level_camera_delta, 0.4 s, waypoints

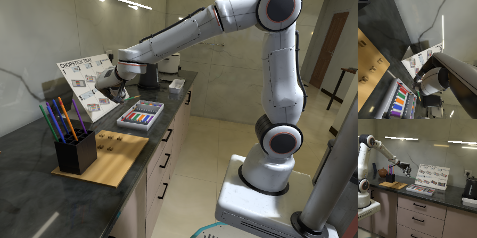R -234 312 821, 13 77 62, -95 -8 29, 0, tips 21 54 177, 23 77 178, 9 64 89, -14 61 80, -31 60 72. Base. Camera 1309, 4 42 91, 100 -9 0

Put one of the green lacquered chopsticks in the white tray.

R517557543517488486500t501510497i501492497m500500500r500500500l501499501 B500500500
